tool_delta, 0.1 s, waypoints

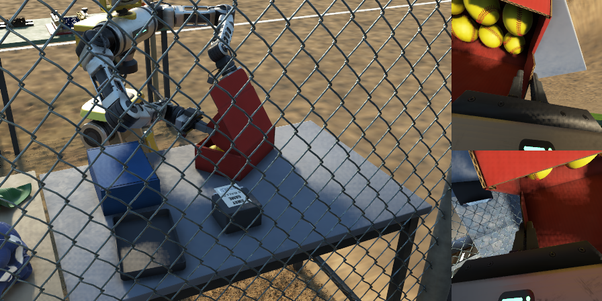R -42 763 1559, 85 16 -50, 51 -2 86, 2. L 82 739 1785, 53 80 -29, 46 2 89, 16. Base. Camera 926, 0 47 88, 100 0 0

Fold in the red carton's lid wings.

R500501498500502500498 L499500497501501500500 B499500500
